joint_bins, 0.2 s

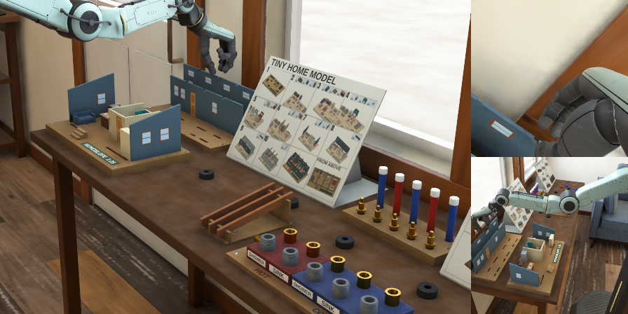R joints -72 56 43 -9 -56 12, 354 803 162, 6 9 -99, 47 87 11, 17, tips 19 38 149, 30 75 150, 8 75 150, -13 48 79. Torso joints 648. Base. Camera 1340 -1194 721, -39 85 -36, 91 42 2

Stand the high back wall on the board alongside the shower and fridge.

127 132 118 123 133 135 38 128 128 128 128 128 128 128 128 128 128 128 128 128 128 128 128
